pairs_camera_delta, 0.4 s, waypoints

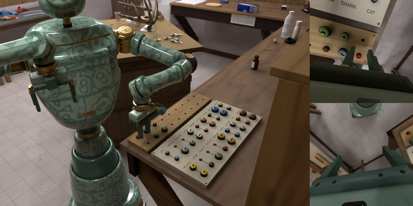R -343 0 872, 3 84 54, 89 -26 36, 110. L -43 121 1019, 3 84 54, -63 43 -64, 33. Base. Camera 699, -3 -84 -54

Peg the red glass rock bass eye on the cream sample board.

R: position x=+0 y=+0 z=+0 rotation rx=-0.1 ry=+0.0 rz=+0.0 | L: position x=-27 y=+11 z=+35 rotation rx=+0.4 ry=-0.2 rz=+0.3 | base forward=+0 left=+0 turn_left=+0.0
